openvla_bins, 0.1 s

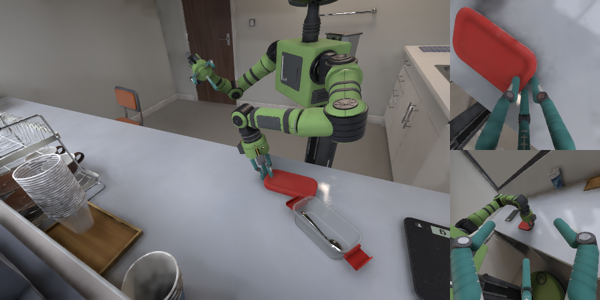R -68 -297 885, 33 62 -71, -94 28 -19, 102. L 147 85 748, 38 84 38, -81 50 -30, 23. Camera 526, -9 -82 -57

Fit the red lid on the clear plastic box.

128 128 128 128 128 128 255 127 121 124 128 128 128 50
